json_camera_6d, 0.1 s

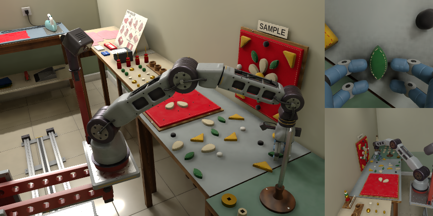R 458 186 1146, 5 87 50, 32 -48 81, 32, tips 18 -24 131, 18 25 131, -18 24 130, -18 -24 131. Base. Camera 756, -5 -87 -50
{"arm": {"position": [0.458, 0.186, 1.146], "rotation": [-0.945, -0.122, 0.305, 0.325, -0.483, 0.813], "gripper": 0.032, "thumb": [0.018, -0.024, 0.131], "index": [0.018, 0.025, 0.131], "middle": [-0.018, 0.024, 0.130], "ring": [-0.018, -0.024, 0.131]}, "base": [0.000, 0.000, 0.000]}

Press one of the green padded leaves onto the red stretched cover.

{"arm": {"position": [0.459, 0.189, 1.148], "rotation": [-0.945, -0.121, 0.305, 0.325, -0.484, 0.813], "gripper": 0.014, "thumb": [0.018, -0.016, 0.131], "index": [0.018, 0.013, 0.131], "middle": [-0.018, 0.013, 0.130], "ring": [-0.018, -0.013, 0.131]}, "base": [0.000, 0.000, 0.000]}
